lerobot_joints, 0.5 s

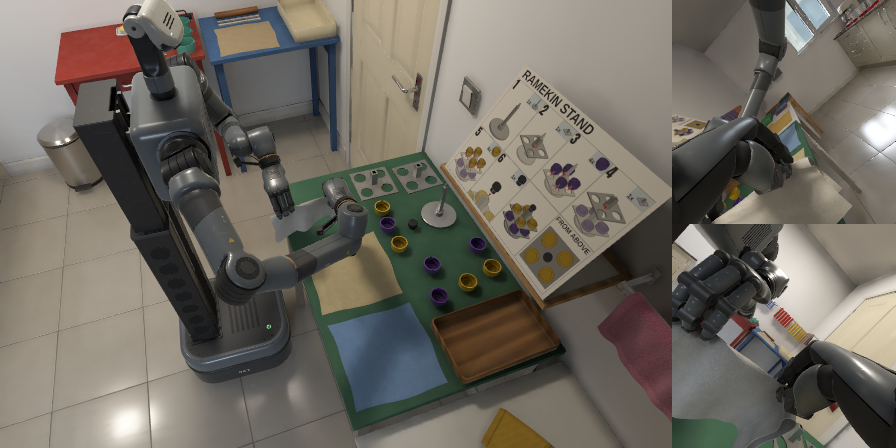R joints 17 76 -44 104 -30 55 71, 430 -148 180, 7 54 -84, -7 84 54, 0, tips 18 46 120, 25 58 125, 6 57 124, -13 52 121. L joints 16 25 -67 138 24 -58 -2, 274 -158 174, 11 -36 -93, -5 93 -37, 0, tips 17 -46 121, 25 -59 125, 6 -57 123, -13 -53 121. Torso joints 721. Base. Camera 213 -1037 1148, 16 62 -77, 96 -27 -1
{"right_j1.pos": 17.3, "right_j2.pos": 75.9, "right_j3.pos": -43.9, "right_j4.pos": 104.1, "right_j5.pos": -30.2, "right_j6.pos": 54.9, "right_j7.pos": 71.1, "right_grip.pos": 0, "right_thumb_x.pos": 17.6, "right_thumb_y.pos": 46.3, "right_thumb_z.pos": 120.2, "right_index_x.pos": 24.5, "right_index_y.pos": 58.3, "right_index_z.pos": 124.7, "right_middle_x.pos": 5.6, "right_middle_y.pos": 56.8, "right_middle_z.pos": 123.7, "right_ring_x.pos": -13.0, "right_ring_y.pos": 52.5, "right_ring_z.pos": 121.3, "left_j1.pos": 15.6, "left_j2.pos": 25.4, "left_j3.pos": -67.2, "left_j4.pos": 137.6, "left_j5.pos": 23.6, "left_j6.pos": -57.7, "left_j7.pos": -2.2, "left_grip.pos": 0, "left_thumb_x.pos": 16.9, "left_thumb_y.pos": -46.2, "left_thumb_z.pos": 120.6, "left_index_x.pos": 24.5, "left_index_y.pos": -58.6, "left_index_z.pos": 124.9, "left_middle_x.pos": 5.6, "left_middle_y.pos": -56.8, "left_middle_z.pos": 123.3, "left_ring_x.pos": -13.1, "left_ring_y.pos": -52.8, "left_ring_z.pos": 120.5, "t1.pos": 721.1, "forward.pos": 0.0, "left.pos": 0.0, "turn_left.pos": 0.0}

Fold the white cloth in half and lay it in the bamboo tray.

{"right_j1.pos": 17.7, "right_j2.pos": 75.6, "right_j3.pos": -44.1, "right_j4.pos": 103.6, "right_j5.pos": -30.3, "right_j6.pos": 55.2, "right_j7.pos": 71.2, "right_grip.pos": 0, "right_thumb_x.pos": 20.7, "right_thumb_y.pos": 66.2, "right_thumb_z.pos": 110.0, "right_index_x.pos": 22.5, "right_index_y.pos": 39.4, "right_index_z.pos": 116.7, "right_middle_x.pos": 5.6, "right_middle_y.pos": 50.5, "right_middle_z.pos": 120.5, "right_ring_x.pos": -13.1, "right_ring_y.pos": 52.4, "right_ring_z.pos": 121.3, "left_j1.pos": 15.8, "left_j2.pos": 25.5, "left_j3.pos": -67.0, "left_j4.pos": 137.4, "left_j5.pos": 24.1, "left_j6.pos": -57.6, "left_j7.pos": -2.3, "left_grip.pos": 0, "left_thumb_x.pos": 20.9, "left_thumb_y.pos": -67.2, "left_thumb_z.pos": 109.6, "left_index_x.pos": 23.0, "left_index_y.pos": -40.0, "left_index_z.pos": 117.1, "left_middle_x.pos": 5.6, "left_middle_y.pos": -51.4, "left_middle_z.pos": 120.5, "left_ring_x.pos": -13.2, "left_ring_y.pos": -52.7, "left_ring_z.pos": 120.4, "t1.pos": 721.0, "forward.pos": -3.7, "left.pos": 0.3, "turn_left.pos": -7.2}
